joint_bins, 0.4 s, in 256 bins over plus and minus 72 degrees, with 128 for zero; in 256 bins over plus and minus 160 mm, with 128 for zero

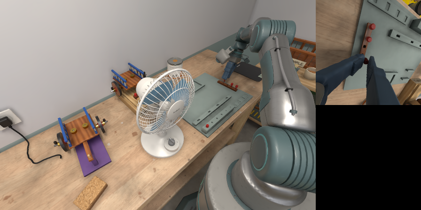R joints 64 68 47 11 81 -58, 374 -586 73, 4 34 -94, 14 93 34, 12. Torso joints 273. Base. Camera 131 303 658, 49 -52 -70, -75 -66 -4

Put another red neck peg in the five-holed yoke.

128 128 128 128 128 128 29 128 128 128 128
